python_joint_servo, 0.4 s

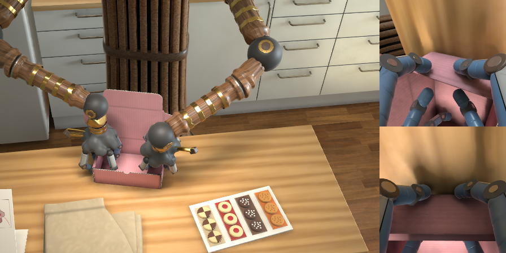R joints 35 71 -115 102 65 -70 -58, 583 -80 871, 0 1 -100, -69 73 1, 58, tips 0 -39 179, 39 0 179, 0 39 179, -40 0 179. L joints 33 72 -107 84 97 -86 -85, 576 123 925, -47 -5 -88, 63 69 -37, 53, tips 0 37 179, 38 1 179, 0 -36 179, -39 0 178. Torso joints 489. Base. Camera 1837 226 2365, -70 0 -71, -5 100 5
right.servo_j([0.606, 1.237, -2.001, 1.775, 1.130, -1.229, -1.013])
right.gripper.move(0.058)
right.move_thumb(0.000, -0.039, 0.179)
right.move_index(0.039, 0.000, 0.179)
right.move_middle(0.000, 0.039, 0.179)
right.move_ring(-0.040, 0.000, 0.179)
left.servo_j([0.578, 1.254, -1.866, 1.462, 1.701, -1.506, -1.476])
left.gripper.move(0.053)
left.move_thumb(0.000, 0.037, 0.179)
left.move_index(0.038, 0.001, 0.179)
left.move_middle(0.000, -0.036, 0.179)
left.move_ring(-0.039, 0.000, 0.178)
torso.move(0.489)
base.move(0.000, 0.000, 0.000)

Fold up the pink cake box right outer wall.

right.servo_j([0.590, 1.229, -2.014, 1.759, 1.121, -1.236, -1.005])
right.gripper.move(0.076)
right.move_thumb(0.000, -0.039, 0.178)
right.move_middle(0.005, 0.056, 0.184)
right.move_ring(-0.050, -0.002, 0.183)
left.servo_j([0.476, 1.232, -1.853, 1.281, 1.804, -1.663, -1.576])
left.gripper.move(0.067)
left.move_thumb(0.000, 0.045, 0.179)
left.move_index(0.042, 0.000, 0.179)
left.move_middle(0.000, -0.043, 0.179)
left.move_ring(-0.048, 0.001, 0.179)
torso.move(0.488)
